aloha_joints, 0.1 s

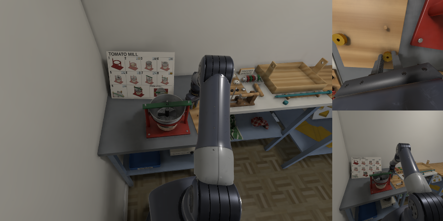R joints 17 68 60 0 52 -37, 610 -169 25, 0 0 -100, -34 94 0, 25. Torso joints 577. Base. Head -12 51. Camera 16 137 777, 61 -13 -78, -21 -98 0
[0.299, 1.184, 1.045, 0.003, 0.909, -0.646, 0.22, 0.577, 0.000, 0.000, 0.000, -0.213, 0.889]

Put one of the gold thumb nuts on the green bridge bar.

[0.299, 1.176, 1.048, 0.003, 0.913, -0.645, 0.00, 0.577, 0.000, 0.000, 0.000, -0.211, 0.889]
